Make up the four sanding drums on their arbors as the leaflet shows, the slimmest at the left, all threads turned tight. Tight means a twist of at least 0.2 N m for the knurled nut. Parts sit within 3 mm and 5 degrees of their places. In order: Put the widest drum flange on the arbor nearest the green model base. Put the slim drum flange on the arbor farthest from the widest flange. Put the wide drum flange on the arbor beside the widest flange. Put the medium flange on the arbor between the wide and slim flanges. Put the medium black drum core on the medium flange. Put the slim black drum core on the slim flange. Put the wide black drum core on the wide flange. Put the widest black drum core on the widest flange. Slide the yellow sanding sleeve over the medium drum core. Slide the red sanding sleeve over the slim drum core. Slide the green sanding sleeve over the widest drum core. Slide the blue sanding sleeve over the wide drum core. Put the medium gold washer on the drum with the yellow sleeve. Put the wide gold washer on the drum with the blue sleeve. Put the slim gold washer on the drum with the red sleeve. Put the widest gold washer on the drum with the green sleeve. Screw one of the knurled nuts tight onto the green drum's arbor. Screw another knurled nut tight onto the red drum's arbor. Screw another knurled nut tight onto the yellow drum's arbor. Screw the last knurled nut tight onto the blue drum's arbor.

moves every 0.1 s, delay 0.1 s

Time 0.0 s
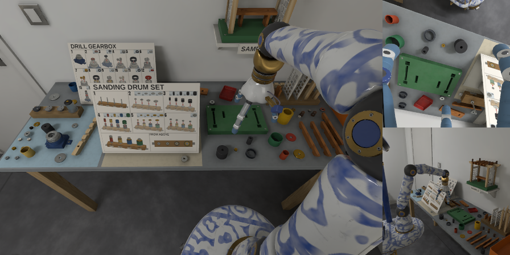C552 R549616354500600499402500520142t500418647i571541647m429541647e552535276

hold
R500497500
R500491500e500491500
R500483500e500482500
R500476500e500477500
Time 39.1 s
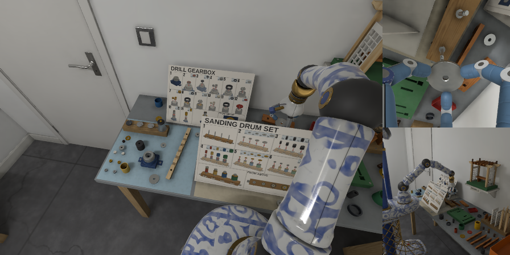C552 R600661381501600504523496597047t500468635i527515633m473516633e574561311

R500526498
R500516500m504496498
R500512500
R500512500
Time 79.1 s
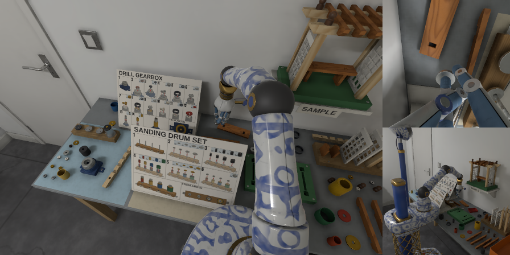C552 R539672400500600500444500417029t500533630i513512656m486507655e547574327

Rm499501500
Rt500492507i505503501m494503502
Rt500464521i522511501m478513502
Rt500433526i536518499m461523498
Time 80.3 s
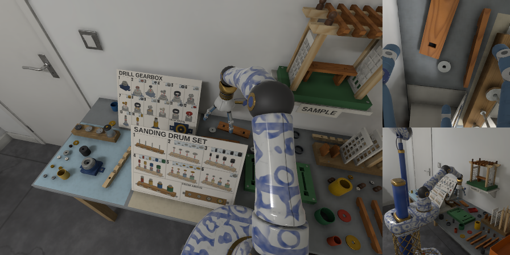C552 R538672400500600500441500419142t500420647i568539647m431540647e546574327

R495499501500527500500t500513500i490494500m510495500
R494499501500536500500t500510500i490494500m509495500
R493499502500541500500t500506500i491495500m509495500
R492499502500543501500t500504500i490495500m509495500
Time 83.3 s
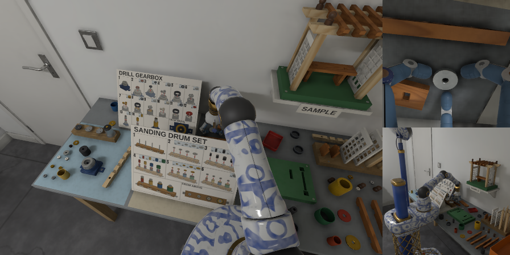C552 R529698403499600500417499556047t500469632i527515632m473516632e532592334

R501502500
Rm504498500
Rt500505500i496498500m504498500
R500502500i496498501m504498501
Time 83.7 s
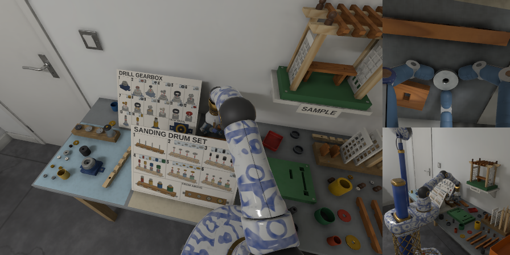C552 R530698403499600500417499556037t500473632i523513632m478513632e532592334

Rt500504501
Rt500498501i496498501m501499501
Rt500499500i499499499m502499499
Rt500501498i496498497m505498497
R501500500i497499498
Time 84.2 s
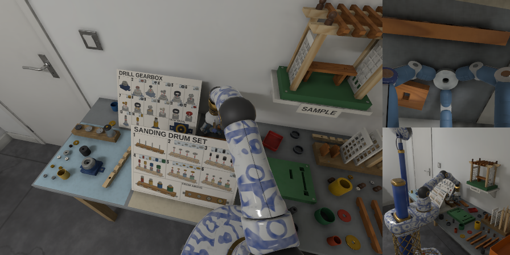C552 R530698403499600501417499556032t500475632i521511632m480511632e532592334

R501495500t500503499i496498499m505498498
R500486500m504498499
R500478499t500503500
R500468499500501500500m502498499
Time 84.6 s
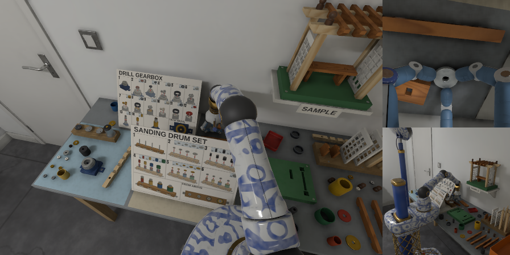C552 R530693402499600501417499556030t500476632i520511632m482511632e532588332

R500459500500504500500
R500456499500509500500i497497498e494477489
R499460498499514500500
R498464496499516500500
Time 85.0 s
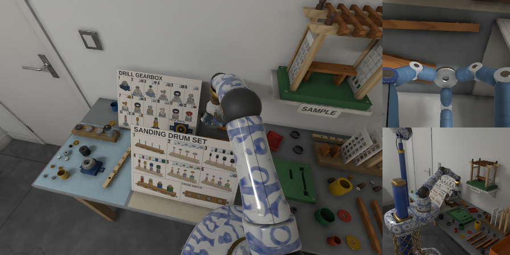C552 R530676402499600501425499566030t500476632i520511632m481511632e531579328

R497470494499515500500
R495479491500513500500
R492491489500510500500
R486496485499511500500
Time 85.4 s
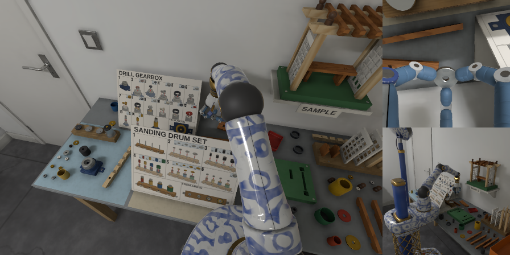C552 R527667399499600501439499579030t500476632i520511632m481511632e528572323

R479496481499514500500
R473493479500517500500
R470491480500518500500
R470490481499518500500
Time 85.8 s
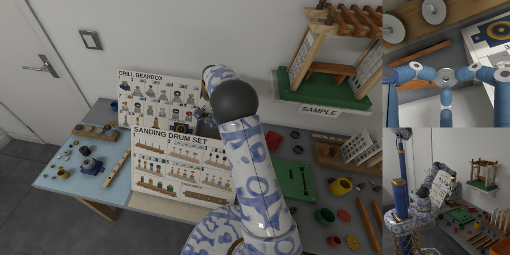C552 R517665390500600501459499591030t500476632i520511632m481511632e522566317

R470490481499517500500
R470490481500517500500
R469491480500518501500
R470494481500518501500
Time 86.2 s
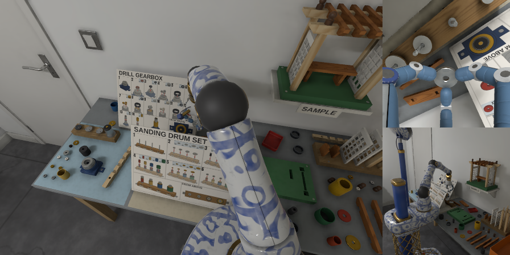C552 R505661382500600501484499599030t500476632i520511632m481511632e515562310

R470495481499517500500
R474497484499515500500
R480499487500511500500t500503498i498497498m501498499
R488500492500507500500
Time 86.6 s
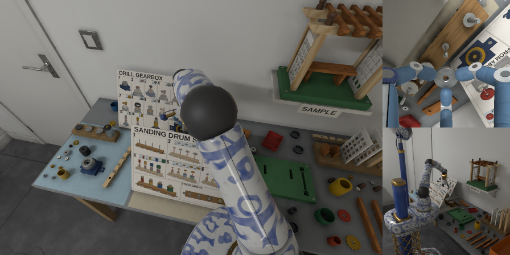C552 R494660375500600501505499600030t500476632i520511632m481511632e509560304

hold
hold
hold
R500502500
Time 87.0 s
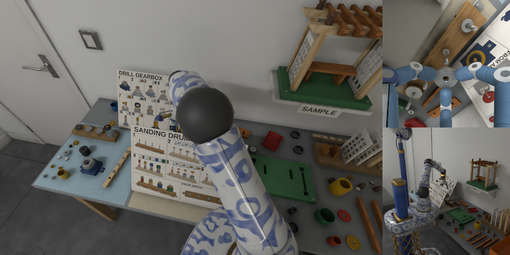C552 R492660374500600501508499600030t500476632i520510632m481510632e508560304

R500513500500500501500
R501525501499500501500
R501527501
R500521501
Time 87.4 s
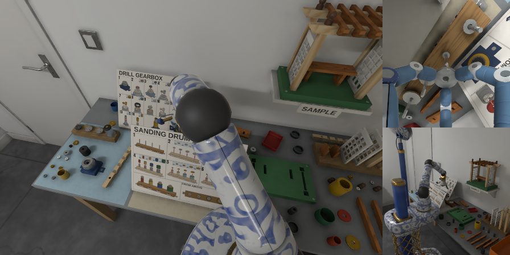C552 R493668375499600499508501600030t500476632i520510632m481510632e507563307

R500515500
R500513500e494506502
R500517499
R500523500
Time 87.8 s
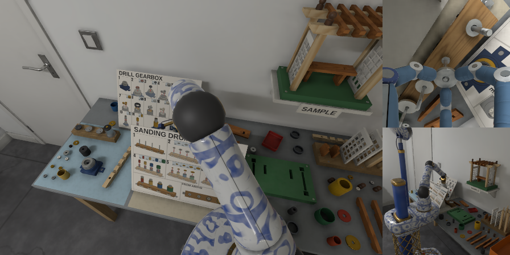C552 R492675375499600500508500600030t500476632i520510632m480510632e505567309

R501528500
R500528500
R500522500
R500514500
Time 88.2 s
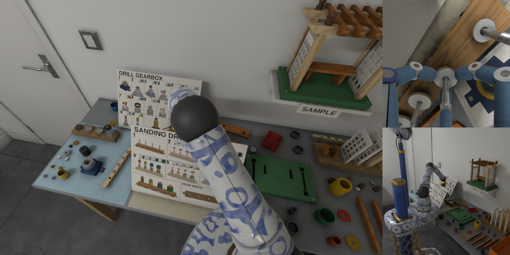C552 R493686375500600499508501600030t500476632i520510632m480510632e504573312

R500506500
hold
R500502500
hold
Rt500502499i498499499
Rt500501500i499500500m501499500
Rt500499500i501500500m499500500
Rt500498500i501501500m499501500
Rt500498500i502501500m498501500
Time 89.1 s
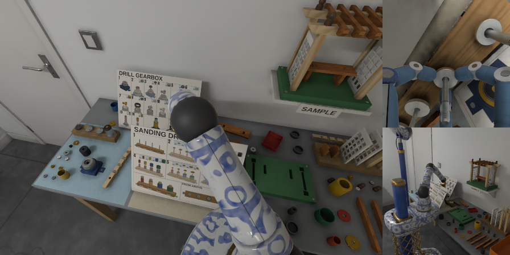C552 R492687375499600500508500600031t500475631i521510631m480510631e504573313

Rt500497500i503502500m497502500
Rt500495500i505503500m494504500
Rt500496501i505504501m495504501
Rt500497501
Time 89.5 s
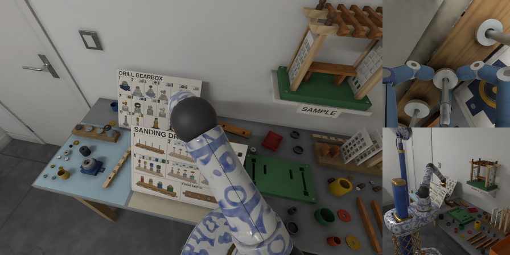C552 R492688375499600500508500600040t500471632i524512631m476513631e504573313

hold
R500498500
R500493500
R501485500
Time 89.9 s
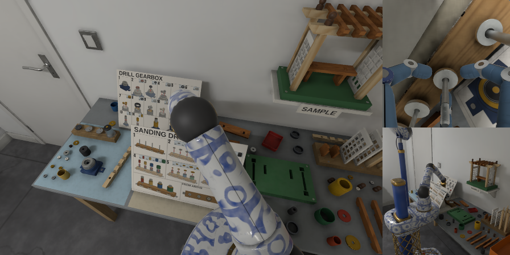C552 R492687375499600500508500600046t500469632i527515632m474515632e504573313

R501475499
R500466499
R500461500
R500460500
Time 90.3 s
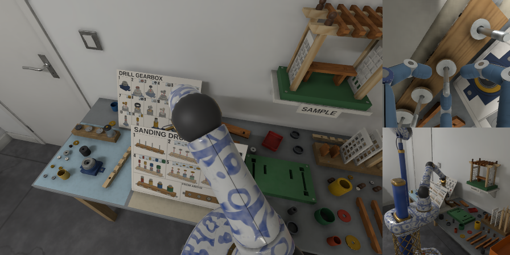C552 R493676375499600500508500600046t500469632i527515632m474515632e506566308

R501468500
R501477500
R500488500
hold
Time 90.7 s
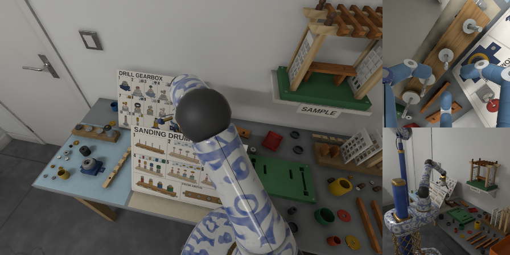C552 R493664375499600500508500600046t500469632i527515632m474515632e508561305

hold
hold
Rt500498502i502502502m498502502
Rt500488509i511507510m488507510
Rt500469515i527516515m473516515
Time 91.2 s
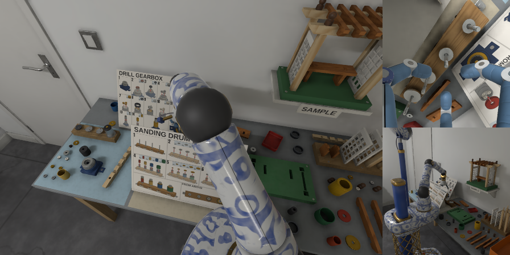C552 R493663375499600500508500600053t500465636i530517636m470517636e508561305

Rt500459512i536521512m464521512
Rt500463504i532518504m468518504
Rt500478499i519511499m480511499
hold
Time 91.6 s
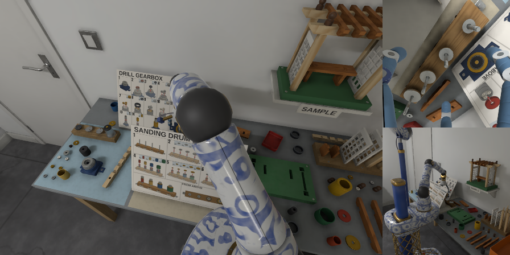C552 R493663375499600500508500600142t500421647i568539647m432539647e508561305

Rm497502499
Ri501501500
R506496500500501500500t500509500i495497500m505497500
R515489500501503499500t500513500i490494500m510494500
R528480500501505499500t500511500i490494500m510494500
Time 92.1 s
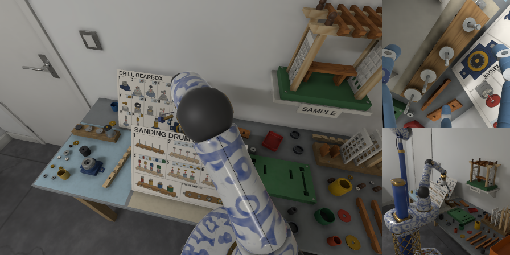C552 R495661375500600500510500600134t500426647i565537647m434538647e509560304

R539472500500508499500t500508500i491495500m510495500
R545467500499509500500t500506500i490495500m510495500e518484491
R546466499500509500500i490495500m510495500
R545466497500509500500t500505500i491495500m510494500
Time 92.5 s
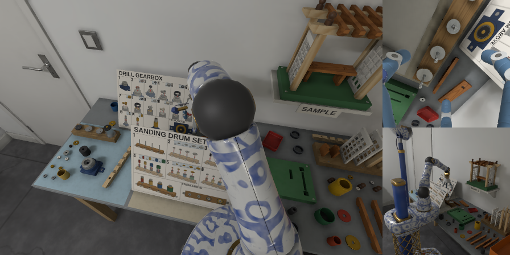C552 R513648375500600501522499598109t500435647i553531647m447531647e517552300

R545465495499510499500t500506500i491494500m510494500
R543464493499510499500t500508500i490494500m510494500
R541463489500509500500t500508500i490494500m510494500
R540462484500509500500t500508500i490494500m510494500
